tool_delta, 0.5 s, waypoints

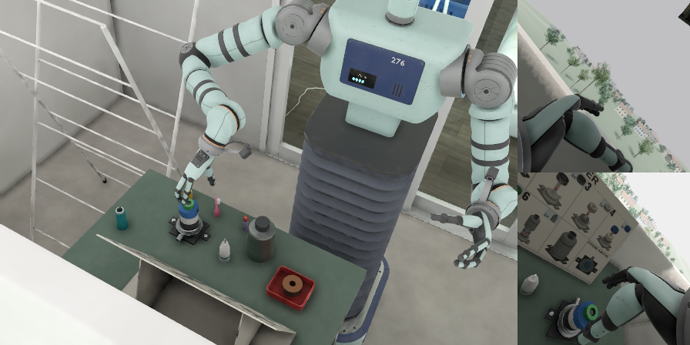R -90 1022 916, -1 100 0, -75 0 -66, 81, tips 12 -8 104, 20 87 105, 6 87 106. L 396 781 612, -96 -14 -24, -25 1 97, 81, tips 13 10 103, 18 -89 104, 3 -89 105. Base. Camera 1188, 4 72 69, 100 -6 0

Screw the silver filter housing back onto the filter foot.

R575458503500501435500t500497500i500502499m500503500 L500500500 B500500500
